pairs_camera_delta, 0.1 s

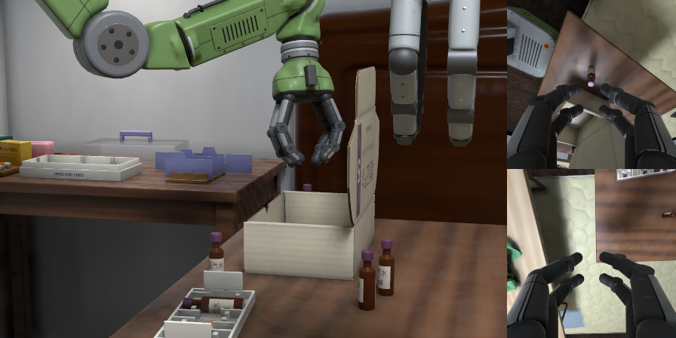R 127 -34 566, 0 99 16, 27 -15 95, 23, tips 18 -20 147, 18 19 146, -18 19 146, -18 -20 146. L 85 -20 1258, 7 99 -10, 96 -4 27, 24, tips 18 20 146, 18 -20 146, -18 -20 146, -18 20 146. Base. Camera 286, 0 -99 -16

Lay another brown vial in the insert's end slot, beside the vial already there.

R: position x=+0 y=+0 z=+0 grip=+1 thumb thumb_x=+0 thumb_y=+0 thumb_z=+0 index index_x=+0 index_y=+0 index_z=+0 middle middle_x=+0 middle_y=+0 middle_z=+0 ring ring_x=+0 ring_y=+0 ring_z=+0 | L: position x=-5 y=+4 z=+22 rotation rx=-3.7 ry=+1.7 rz=-1.1 grip=+1 thumb thumb_x=+0 thumb_y=+0 thumb_z=+0 index index_x=+0 index_y=+0 index_z=+0 middle middle_x=+0 middle_y=+0 middle_z=+0 ring ring_x=+0 ring_y=+0 ring_z=+0 | base forward=+0 left=+0 turn_left=+0.0
